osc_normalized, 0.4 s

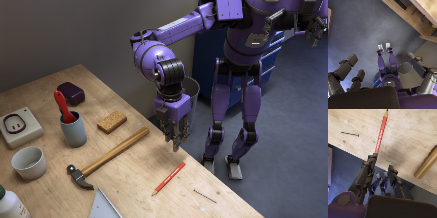R 620 -360 105, 12 8 -99, -53 -83 -14, 40. L 413 -11 369, 0 0 -100, 0 -100 0, 128. Camera 1200 -358 739, -75 -5 -66, -7 100 0

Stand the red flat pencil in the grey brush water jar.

[0.241, 0.134, -0.211, -0.106, 0.187, -0.087, 0.38, 0.000, 0.001, 0.000, 0.000, 0.000, 0.000, -1.00]
